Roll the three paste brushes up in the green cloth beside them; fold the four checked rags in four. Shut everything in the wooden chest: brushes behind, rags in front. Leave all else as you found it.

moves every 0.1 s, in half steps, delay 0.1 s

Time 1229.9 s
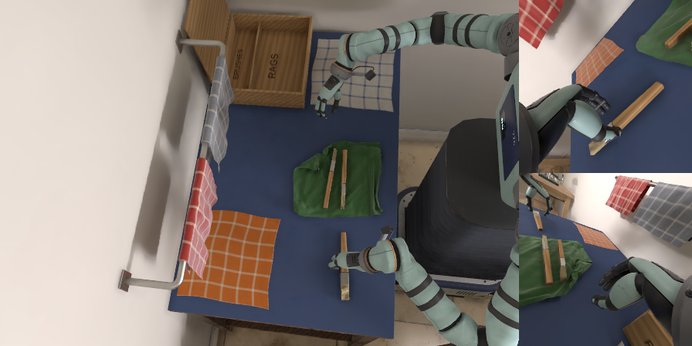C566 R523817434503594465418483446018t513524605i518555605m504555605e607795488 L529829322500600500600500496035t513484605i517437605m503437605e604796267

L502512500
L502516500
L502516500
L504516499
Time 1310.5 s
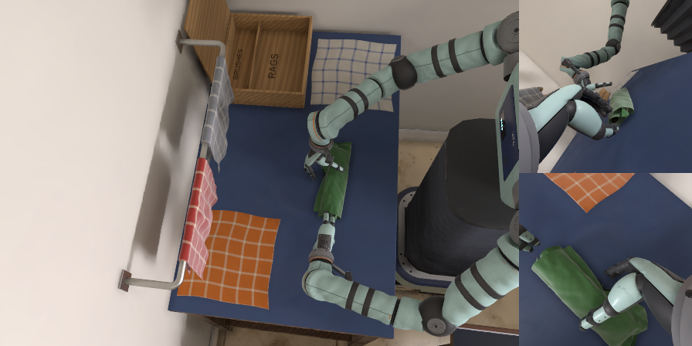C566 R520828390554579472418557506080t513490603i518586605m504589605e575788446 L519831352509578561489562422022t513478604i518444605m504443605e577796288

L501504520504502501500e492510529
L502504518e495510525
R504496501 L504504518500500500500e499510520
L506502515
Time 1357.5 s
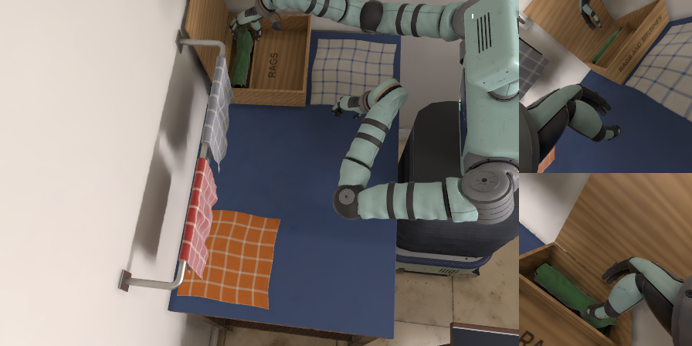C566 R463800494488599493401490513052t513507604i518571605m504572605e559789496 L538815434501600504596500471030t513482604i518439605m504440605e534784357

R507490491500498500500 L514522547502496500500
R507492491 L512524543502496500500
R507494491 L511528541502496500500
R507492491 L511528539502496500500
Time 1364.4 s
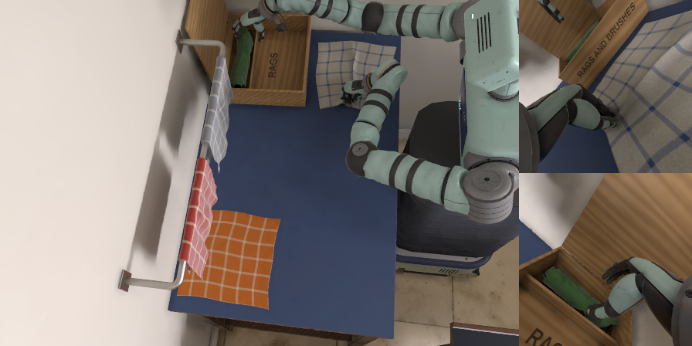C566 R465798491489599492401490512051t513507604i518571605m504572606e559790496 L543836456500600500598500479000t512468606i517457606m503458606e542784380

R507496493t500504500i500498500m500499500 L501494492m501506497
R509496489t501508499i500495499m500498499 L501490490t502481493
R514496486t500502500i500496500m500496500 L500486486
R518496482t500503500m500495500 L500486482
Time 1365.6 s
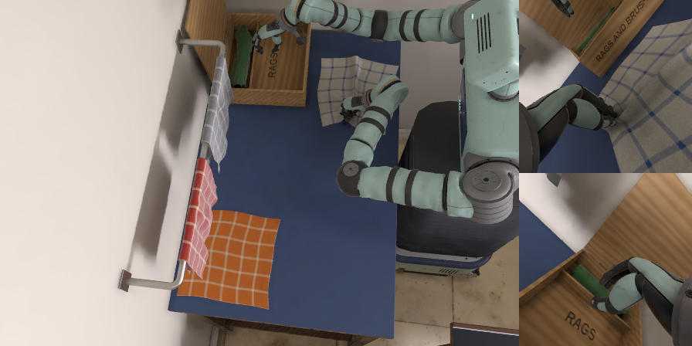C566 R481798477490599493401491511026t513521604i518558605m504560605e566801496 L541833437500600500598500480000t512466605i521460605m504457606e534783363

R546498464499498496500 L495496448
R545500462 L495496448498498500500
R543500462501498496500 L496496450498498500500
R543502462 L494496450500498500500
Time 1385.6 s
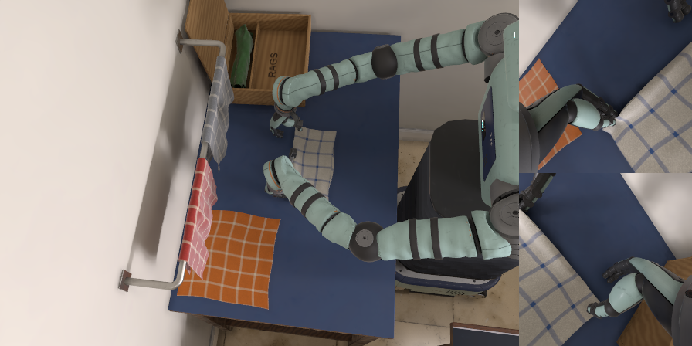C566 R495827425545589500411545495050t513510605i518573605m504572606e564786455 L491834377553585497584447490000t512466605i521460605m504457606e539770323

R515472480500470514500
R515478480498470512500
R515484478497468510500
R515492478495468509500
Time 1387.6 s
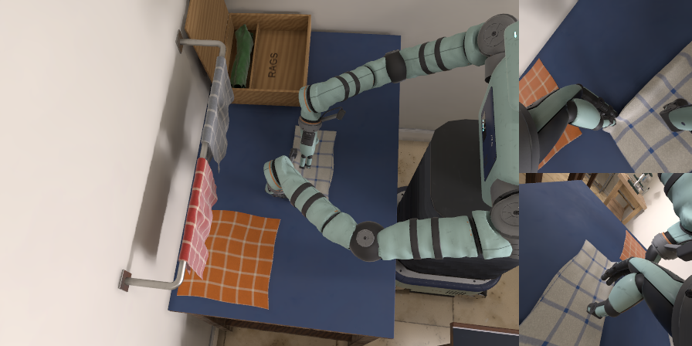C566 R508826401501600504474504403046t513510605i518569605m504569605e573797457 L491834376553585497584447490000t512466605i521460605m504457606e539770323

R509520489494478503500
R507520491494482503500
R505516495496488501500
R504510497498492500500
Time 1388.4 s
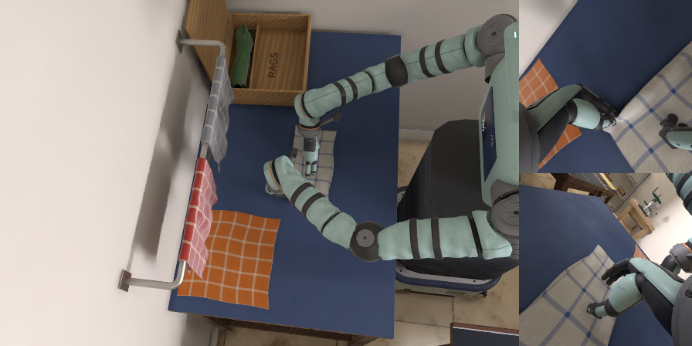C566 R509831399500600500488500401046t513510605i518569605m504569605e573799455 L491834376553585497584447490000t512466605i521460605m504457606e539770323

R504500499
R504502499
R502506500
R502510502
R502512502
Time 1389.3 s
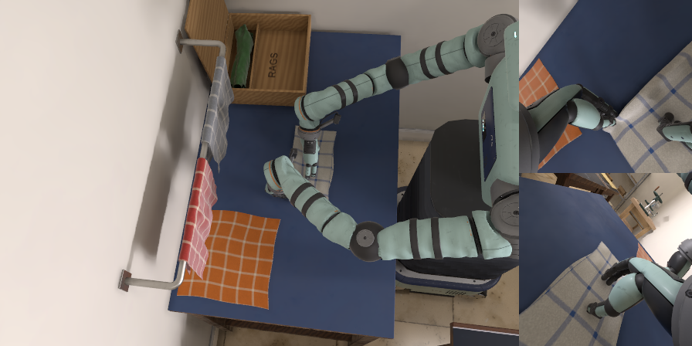C566 R509836399500600500488500401046t513510605i518569605m504569605e575800454 L491834376553585497584447490000t512466605i521460605m504457606e539770323

R502500500
hold
hold
Rt500504500i500495500m500495500 L502496502t502483494i495508497
L503496506t502484494
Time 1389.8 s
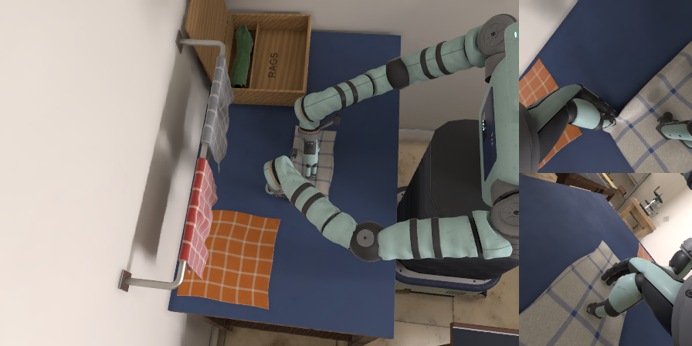C566 R509836399500600500488500401046t513510605i518568605m504568605e575800454 L491834377553585497584447490000t512466605i521460605m504457606e539770323

Rt500504500i500495500m500495500 L503496506
Rt500504500i500495500m500495500 L503496506t503485495
Rt500504500i500495500m500495500 L503496506m500506497
Rt500504500i500495500m500495500 L503496506
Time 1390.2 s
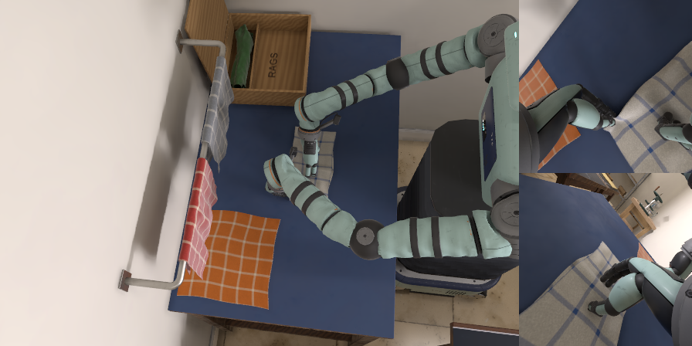C566 R509836399500600500488500401036t513514605i518563605m504562605e575800454 L491834378553585497584447490000t511466605i518458606m504457606e539770324

Rt500505500i500494500m500495500 L505498505
Rt500505500i500494500m500495500 L505498507
Rt500505500i500494500m500495500 L503496508
Rt500505500i500494500m500495500 L503496506
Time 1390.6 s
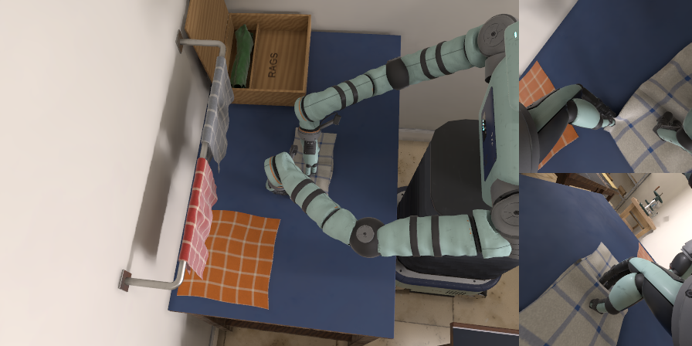C566 R509836399500600500488500401025t513518605i518557606m504556605e575800454 L491834380553585497584447490000t511465605i518458606m504457606e540770326

Rt500506500i500494500m500495500 L505496505
Rt500506500i500494500m500495500 L503496506
Rt500506500i500493500m500495500 L503496506
Rt500506499i500493499m500495500 L503496506
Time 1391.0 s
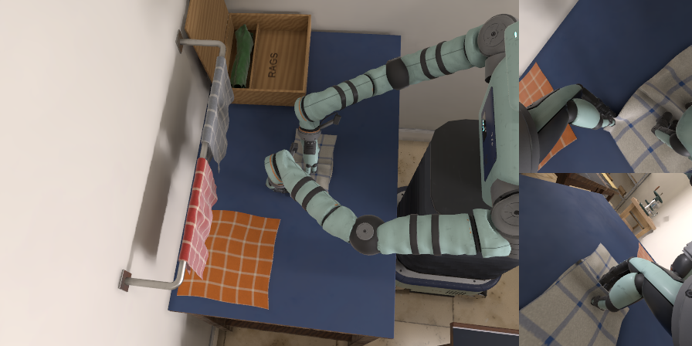C566 R509836399500600500488500401014t513523605i518550606m504550605e575800454 L491834381553585497584447490000t511465605i518458606m504457606e540770327

Rt500507499i499492499m500495500 L503498506
Rt500506500i499493499m500495500 L505498505
Rt500505500i500494499m500495500 L505496503
Rt500505500i500494498m500495500
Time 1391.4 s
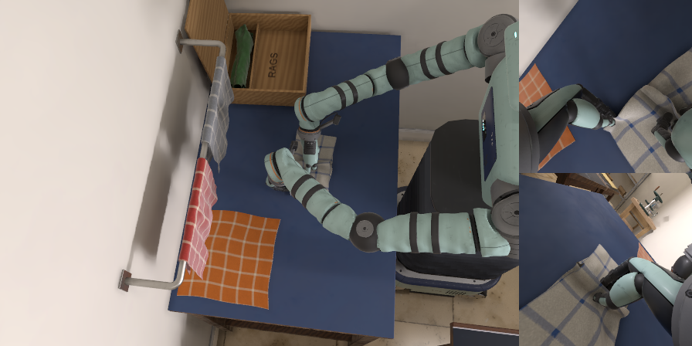C566 R509836399500600500488500401002t513529605i518543606m504544606e575800454 L492834382553585497584447490000t511465605i518458606m504457606e540770328

Rt500507499m500494499
Rt500505499i499496499m500498499
Rt500510497i499493498m500497498
Rt501514495i499490496m500496497
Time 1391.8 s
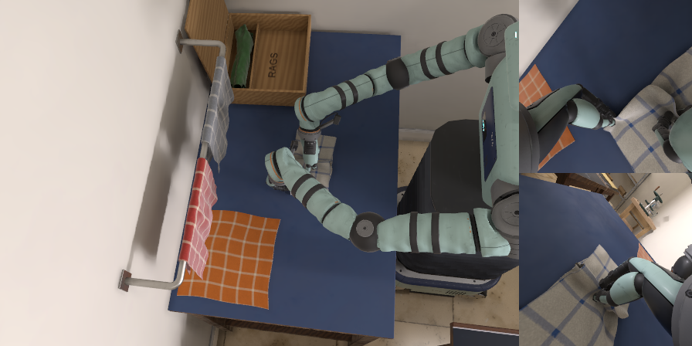C566 R509836399500600500488500401001t513529605i518542606m503543606e575800454 L492834382553585497584447490000t511465605i518458606m504457606e540770328

Rt501515495i499490496m500495497
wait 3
Rt501516495i497490496m501495498 Lt503486495
Rt501517494i497489495m501494497 Lt503493497i500503498m500500498
Rt501518494 Lt502506499i500491500m500490499
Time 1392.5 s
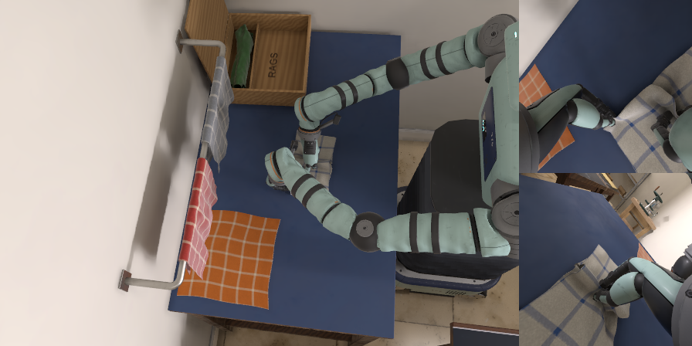C566 R509836399500600500488500401000t513530605i517541605m503542606e575800454 L492834382553585497584447490000t511466605i518457606m504456606e540770328

Lt502515500i500484501m500487500
Lt502517500i500482500m500485500
Li500488500
Lt500506499i500495499
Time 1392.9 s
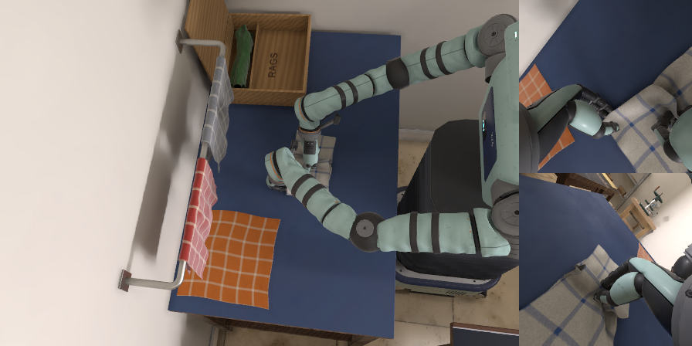C566 R509836399500600500488500401000t512530605i517542605m503542605e575800454 L492834382553585497584447490027t513480605i518440606m503441605e540770328

Lt500502500
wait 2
L502498500
hold
L500498500
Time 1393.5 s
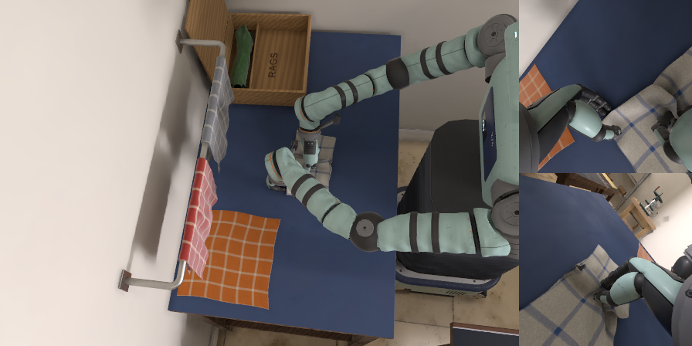C566 R509836399500600500488500401000t512530605i517542605m503542605e575800454 L492834382553585497584447490031t513483605i518439605m503439605e540770328

R502498502
L498496500
R502496500e499504492 L496494499
R502494500 L494492497
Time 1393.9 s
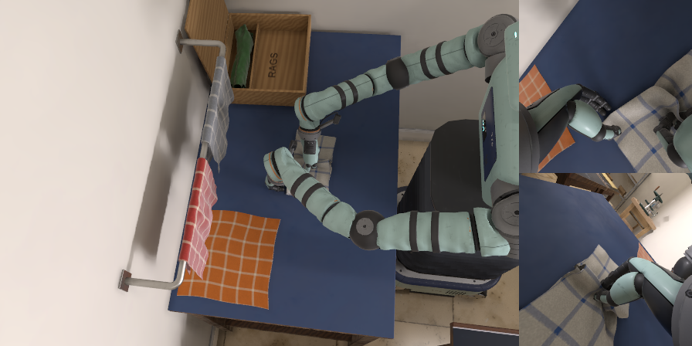C566 R509836399500600500488500401000t512530605i517542605m503542605e575801453 L491834383553585497584447490031t513483605i518439605m503439605e540770330

R502490500 L489488495
R502486500 L487484494500502500500
R502484500 L490482487500504502500
R502482500 L495480480501506506500
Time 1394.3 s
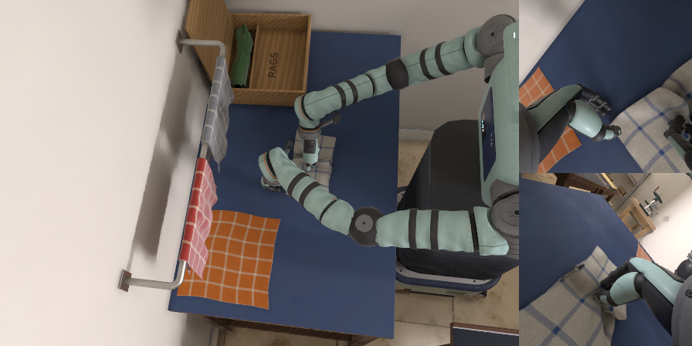C566 R509834399500600500488500401000t512530605i517542605m503542605e574800454 L487831381552585497584448488031t513483605i518439605m503439605e539768330

R502478500 L498478470501508508500
R502476500 L501476464501510508500
R502476498 L501474462501510510500
R504476497 L501474462503510510500
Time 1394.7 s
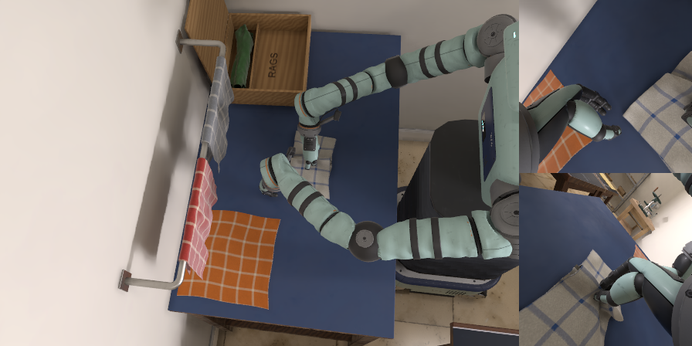C566 R509829399500600500488500401000t512530605i517542605m503542605e573799455 L486827374546589494587454482031t513483605i518439605m503439605e539767319

R504474499 L503476463503510508500
R502472502 L507476465503512508500
R502470502 L510478468503512510500
R502468500 L512478470503510510500
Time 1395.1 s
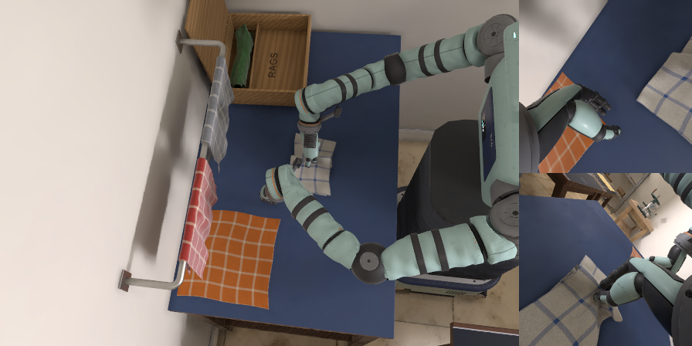C566 R509824399500600500488500401000t512530605i517542605m503542605e572797456 L487823366538592492588461473031t513483605i518439605m503439605e540766307

R502468500 L512478470503510510500
R502468500 L512480470504510512500
R502466500 L512480472504510512500
R502466502 L514478472503510510500
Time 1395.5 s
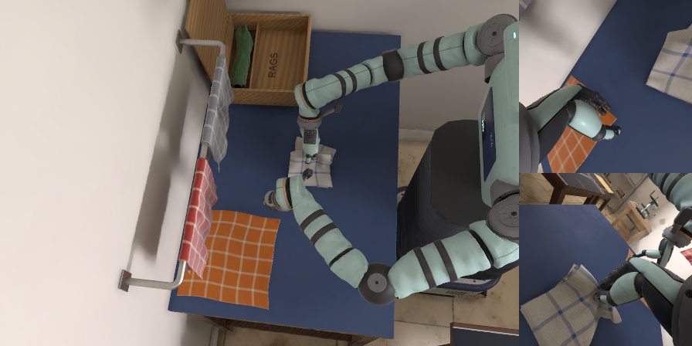C566 R509817399500600500488500401000t512530605i517542605m503542605e570794457 L489818359529595492589470465031t513483605i518439605m503439605e543765296

R502466502 L514478472503510510500
R502468500 L514480472503510510500
R502468500 L512480472503510510500
R502466502 L512480472504510512500
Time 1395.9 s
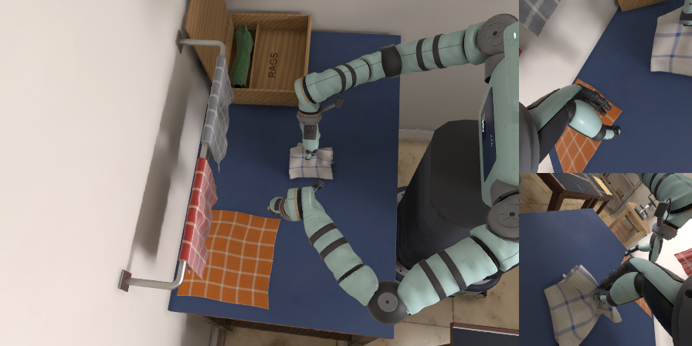C566 R509809399500600500488500401000t512530605i517542605m503542605e568791459 L492814352519598493588480457031t513483605i518439605m503439605e547764286

R502466502 L514480472504510512500
R502468500e491488495 L514480472503510510500
R502468500 L512480472503510510500
R502472502 L511482474503510510500
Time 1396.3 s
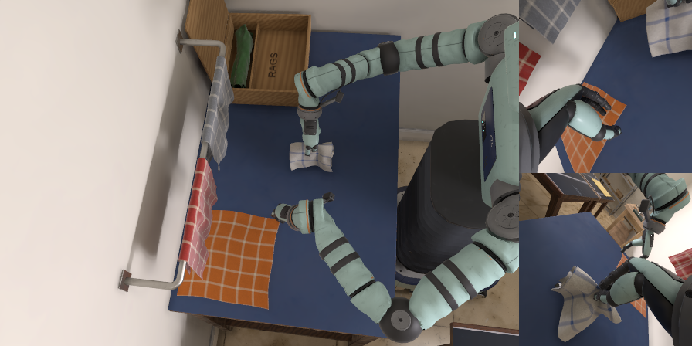C566 R509803399500600500488500401000t512530605i517542605m503542605e566787459 L494811347511599494586487450031t513483605i518439605m503439605e552762277

R502478502 L510486483503506506500
R502484502 L507490491503504504500
R502490502 L503494495
hold
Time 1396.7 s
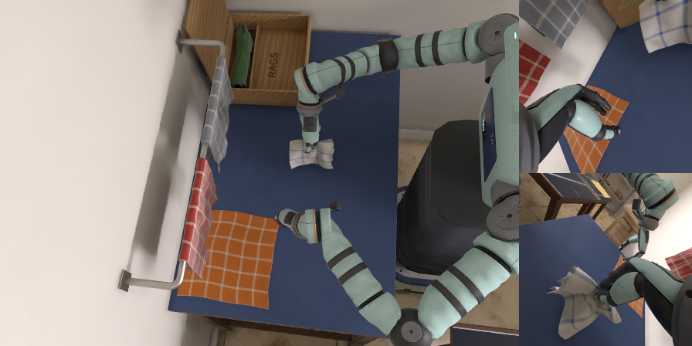C566 R509800399500600500488500401000t512530605i517542605m503542605e565786460 L495809344507600496584491447031t513483605i518439605m503439605e555762274

L502496502
hold
hold
hold
R503498504
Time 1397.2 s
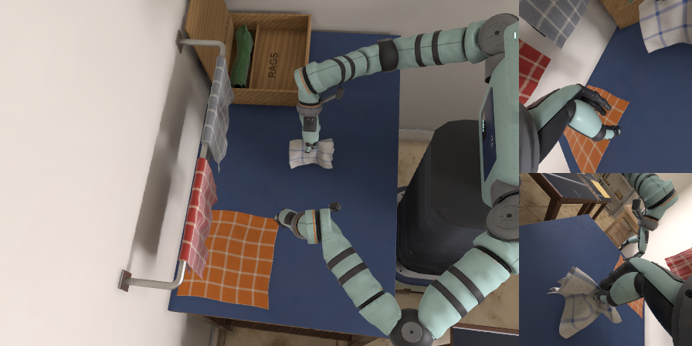C566 R509800399500600500488500401000t512530605i517542605m503542605e565786460 L495809344507600496584491447031t513483605i518439605m503439605e555761274

hold
L503498504
hold
hold
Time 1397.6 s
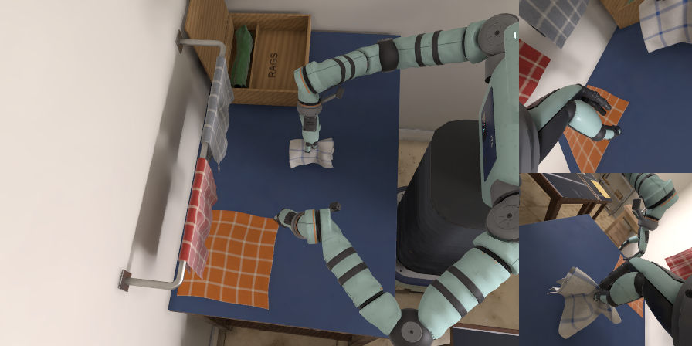C566 R509800399500600500488500401000t512530605i517542605m503542605e565786460 L495809344508600496584491447031t513483605i518439605m503439605e555762274

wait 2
B501500500
B508498501
R502498502 B517497502
B520496502
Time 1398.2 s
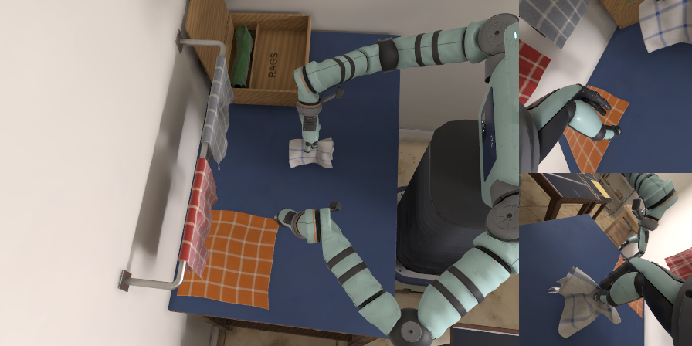C566 R508800400499600500488500401000t512530605i517542605m503542605e561786461 L494808344507600496585492447031t513483605i518439605m503439605e552762275

B514497501
hold
hold
hold
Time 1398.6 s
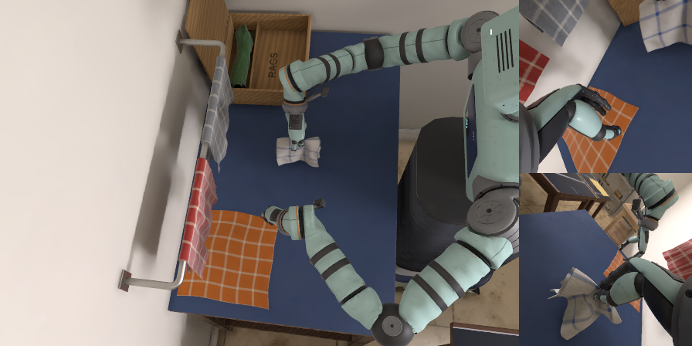C566 R501801402501600500488500401000t512530605i517542605m503542605e558786462 L487810346508600495585491447031t513483605i518439605m503439605e549761275

hold
hold
hold
hold
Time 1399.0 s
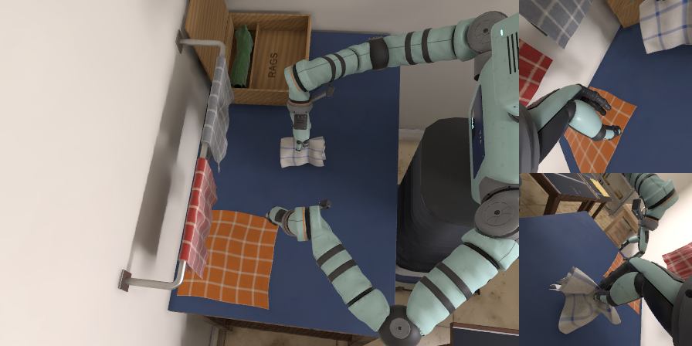C566 R502801401500600500488500401000t512530605i517542605m503542605e558786462 L488809346508600496585491447031t513483605i518439605m503439605e549762276

hold
hold
hold
hold
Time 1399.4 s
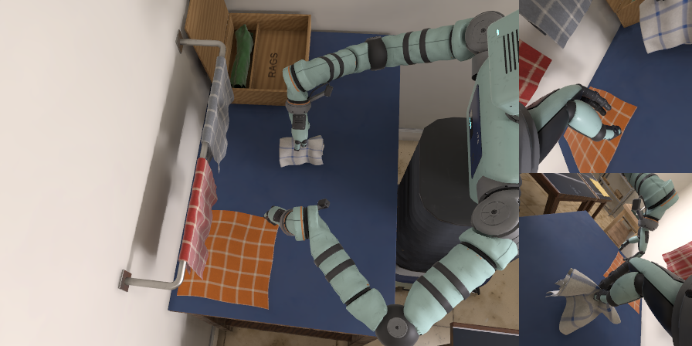C566 R503800401500600500488500401000t512530605i517542605m503542605e558786462 L488809346507600496585491447031t513483605i518439605m503439605e549762276

hold
hold
hold
hold
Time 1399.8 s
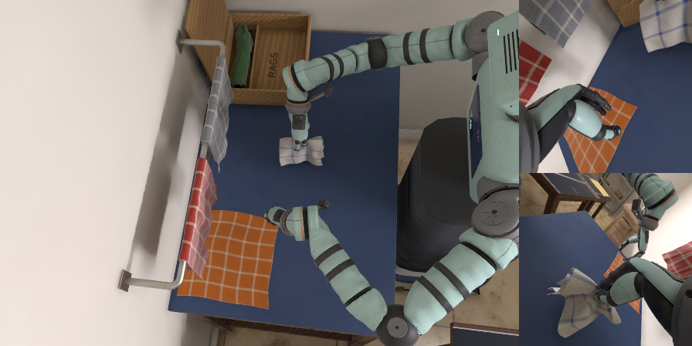C566 R502801401500600500488500401000t512530605i517542605m503542605e558786462 L488809346508600496585491447031t513483605i518439605m503439605e549762276

hold
hold
hold
hold
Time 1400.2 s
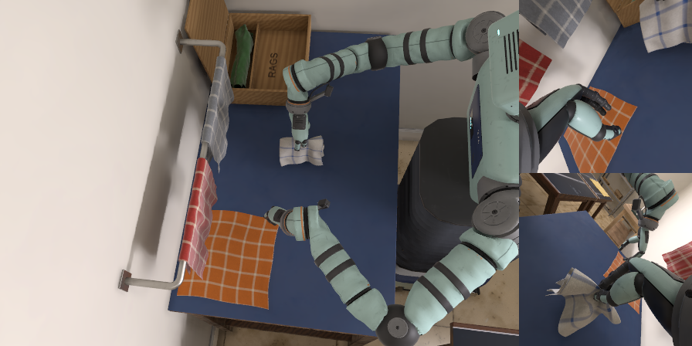C566 R502801401500600500488500401000t512530605i517542605m503542605e558786462 L488809346508600496585491447031t513483605i518439605m503439605e549762276

hold
hold
hold
Re503516475
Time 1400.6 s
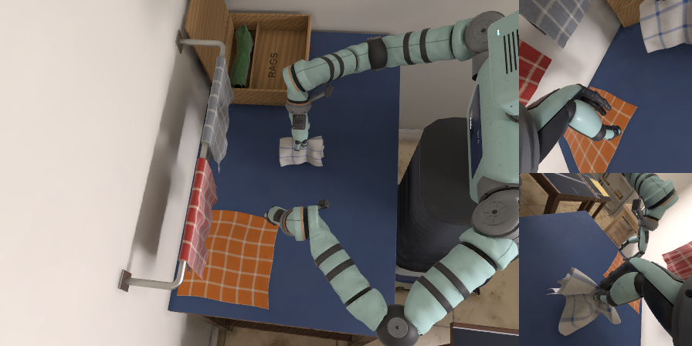C566 R502800401500600500488500401000t512530605i517542605m503542605e558786462 L488809346508600496585491447031t513483605i518439605m503439605e549762276

Re508532451
R502496500e508534438
Re509530432
Re508524434
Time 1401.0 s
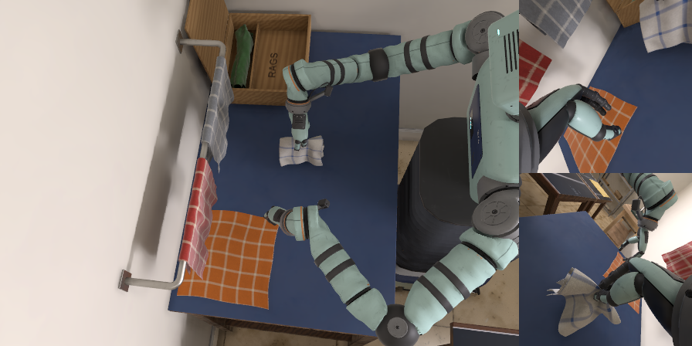C566 R502800401500600500488500401000t512530605i517542605m503542605e560793450 L488809346508600496585491447031t513483605i518439605m503439605e549762276

hold
hold
hold
hold
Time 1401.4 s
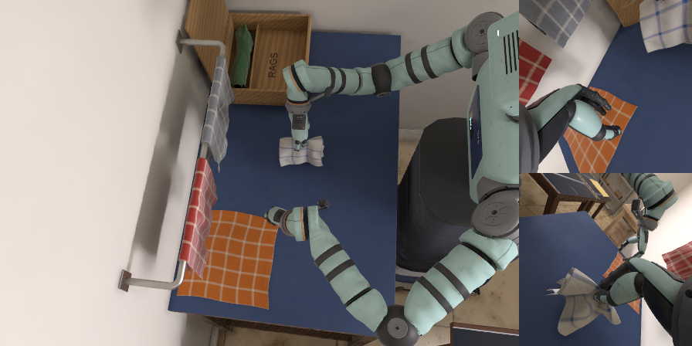C566 R502801401500600500488500401000t512530605i517542605m503542605e560794446 L488809346508600496585491447031t513483605i518439605m503439605e549762276

hold
R501492506500504500500
R500488512500506500500
R497484521502510502500e495488527
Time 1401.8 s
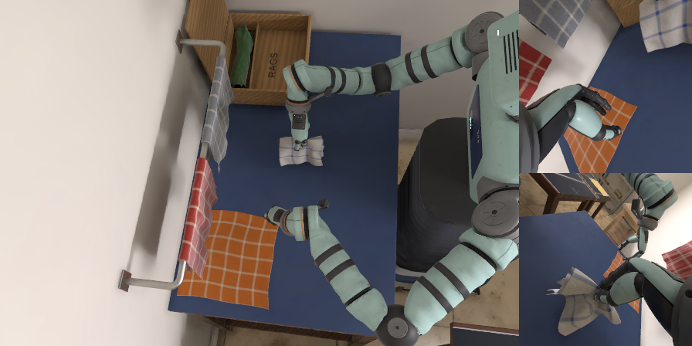C566 R502800402500600500486500401000t512530605i517542605m503542605e560794447 L488809346508600496585491447031t513483605i518439605m503439605e549762276

R494478529502516502500e494482543
R493470535502522502500e492478547
R491466541504524501500
R490464546504526499500
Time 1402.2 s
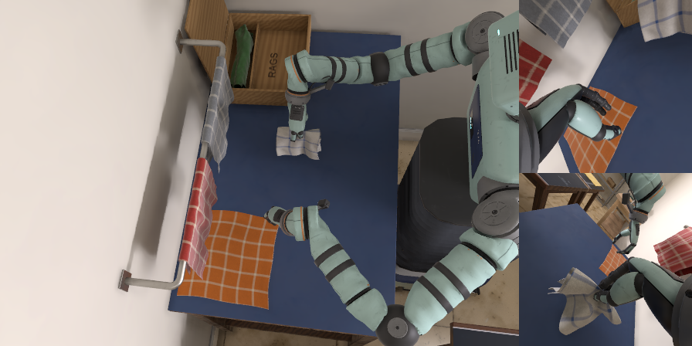C566 R500795408499600503473502404000t512530605i517542605m503542605e559790456 L488809346508600496585491447031t513483605i518439605m503439605e549762276

R488462548502528500500
R488462548504528501500
R490464550504528501500
R493470551504528501500
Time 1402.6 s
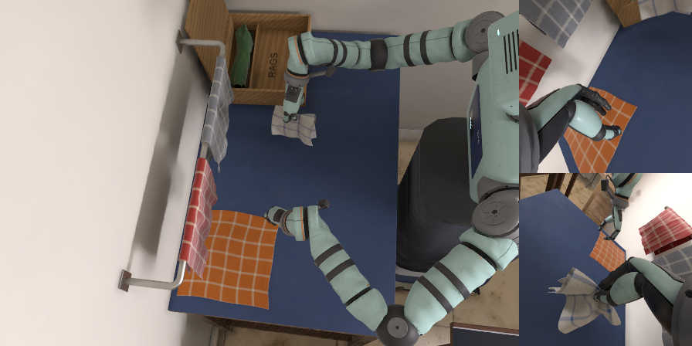C566 R497787419500600506453505412000t512530605i517542605m503542605e558785464 L488809346508600496585491447031t513483605i518439605m503439605e549762276

R493476553504528499500e501488524
R497482555504528499500e505492522
R499486557504528499500e508492527
R502490558504528497500e510492531
